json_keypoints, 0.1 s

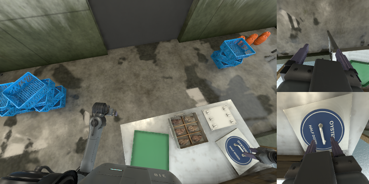R 136 -808 91, 0 0 -100, 52 -86 0, 50. L 304 246 109, 0 0 -100, 0 -100 0, 94. Base. Camera 216 6 870, 37 4 -93, 10 -100 0
{"right": {"points": [136.0, -808.2, 211.0, 117.7, -778.2, 91.0, 154.2, -838.5, 91.1]}, "left": {"points": [304.3, 245.8, 229.1, 304.2, 188.8, 109.1, 304.2, 302.8, 109.1]}, "base": [0.0, 0.0, 0.000]}

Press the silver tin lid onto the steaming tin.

{"right": {"points": [135.6, -808.8, 185.4, 122.2, -786.8, 65.4, 148.8, -830.8, 65.4]}, "left": {"points": [304.2, 246.0, 229.1, 304.2, 189.0, 109.1, 304.2, 303.0, 109.1]}}
